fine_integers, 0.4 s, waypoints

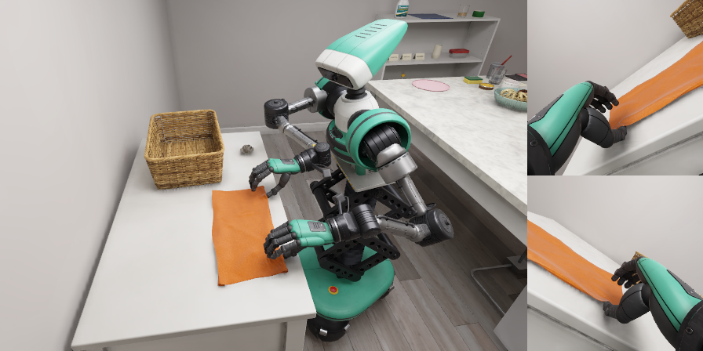R 443 252 29, 61 12 -79, 78 6 62, 43, tips 16 21 124, 21 79 126, 4 79 125, -13 79 122, -28 81 109. L 439 502 29, 62 -2 -79, -79 0 -62, 43, tips 15 -21 123, 21 -79 126, 4 -80 125, -13 -79 121, -28 -81 109. Camera 564 1049 634, -13 -82 -56, -99 15 1
44294,25178,2877,17739,19626,7335,4318,1570,2080,12352,2077,7929,12566,414,7867,12514,-1268,7945,12205,-2763,8148,10921,43901,50222,2879,-18356,18519,-6530,4332,1498,-2108,12346,2103,-7898,12553,364,-7983,12522,-1267,-7939,12146,-2774,-8144,10902

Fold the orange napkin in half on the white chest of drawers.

44223,25278,2687,17721,19653,7293,6122,1465,277,12383,2079,7997,12567,422,7940,12520,-1295,7899,12211,-2745,8214,10899,43877,50272,2566,-18388,18550,-6516,6247,1584,-244,12379,2116,-7942,12548,369,-7996,12518,-1262,-7972,12137,-2764,-8178,10890
